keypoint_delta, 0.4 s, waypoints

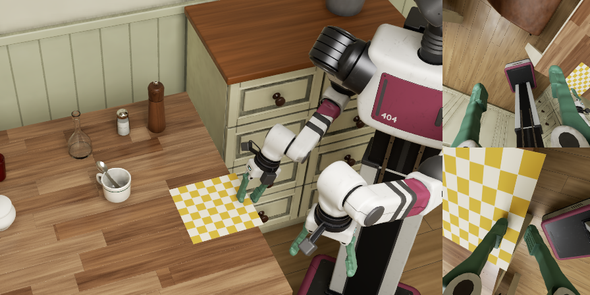R 147 1523 1349, -32 94 -13, 87 35 34, 29. L 252 1145 862, 0 100 0, -92 0 40, 100. Camera 1532, 3 70 71, 100 -5 0

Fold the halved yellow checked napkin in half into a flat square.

R499502499506503504490497498 L499500500
